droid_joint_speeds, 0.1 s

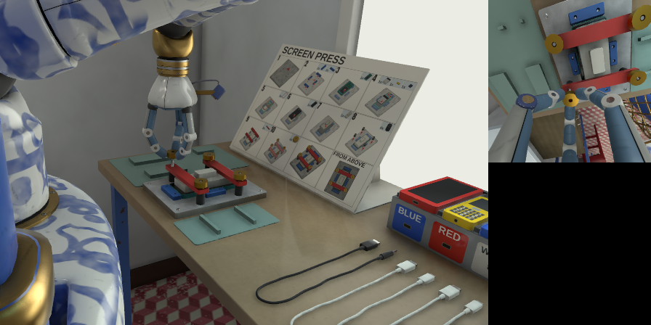R joints -82 -68 -99 117 -74 73 -135, 363 -272 75, 0 0 -100, -86 50 0, 20, tips 0 -17 146, 16 9 146, -16 9 146. Torso joints 526. Base. Camera -441 -117 359, 88 -33 -35, -33 -94 6

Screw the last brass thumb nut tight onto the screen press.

[-0.01, -0.02, -0.03, 0.00, -0.03, -0.02, 0.01, 0.96, 0.000, 0.000, 0.000, 0.000, 0.000, 0.000, 0.000, 0.000, 0.000, 0.000, 0.000, 0.000, 0.00]
